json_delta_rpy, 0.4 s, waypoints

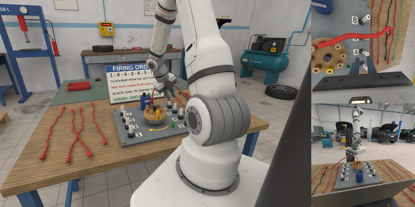R 396 -348 156, -16 -42 -89, -40 -80 45, 22. Base. Camera -31 344 475, 56 -72 -40, -79 -61 0

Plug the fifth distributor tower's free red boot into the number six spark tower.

{"arm": {"position": {"x": -32.7, "y": -73.7, "z": -24.1}, "rotation": {"roll": 8.7, "pitch": 11.8, "yaw": 21.7}}, "base": {"forward": -0.1, "left": 0.0, "turn_left": 0.0}}
